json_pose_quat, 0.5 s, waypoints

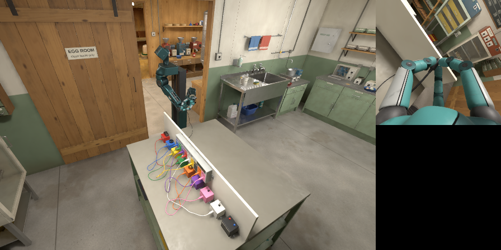R 83 481 1187, 89 34 -31, 43 -86 27, 9, tips 0 -14 152, 8 5 150, -13 7 152. Base. Camera 733 1704 1943, -42 -72 -56, -87 48 3
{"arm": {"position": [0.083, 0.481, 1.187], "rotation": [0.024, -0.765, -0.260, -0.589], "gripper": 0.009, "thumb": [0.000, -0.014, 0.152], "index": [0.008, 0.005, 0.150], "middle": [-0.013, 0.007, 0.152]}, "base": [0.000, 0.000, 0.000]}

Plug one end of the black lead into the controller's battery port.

{"arm": {"position": [0.063, 0.495, 1.313], "rotation": [0.137, -0.662, -0.329, -0.660], "gripper": 0.000, "thumb": [0.000, -0.012, 0.151], "index": [0.009, 0.006, 0.151], "middle": [-0.009, 0.005, 0.151]}, "base": [0.000, 0.000, -0.001]}
